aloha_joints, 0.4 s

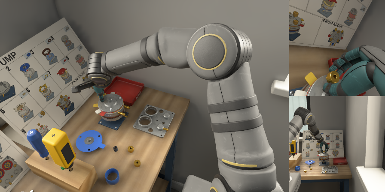R joints 59 38 48 96 -71 42 73, 533 -232 105, -2 3 -100, 66 -75 -3, 20, tips 13 23 104, 20 56 106, 6 56 105. Torso joints 573. Base. Camera 143 204 638, 33 -64 -69, -90 -43 -3
[1.034, 0.667, 0.830, 1.676, -1.239, 0.725, 1.278, 0.25, 0.013, 0.023, 0.104, 0.020, 0.056, 0.106, 0.006, 0.056, 0.105, 0.573, 0.000, 0.000, 0.000]

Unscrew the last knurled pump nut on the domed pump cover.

[0.599, 0.932, 0.624, 1.114, -1.114, 1.512, 2.037, 0.26, 0.012, 0.022, 0.104, 0.020, 0.056, 0.106, 0.006, 0.056, 0.105, 0.573, 0.000, 0.000, 0.000]
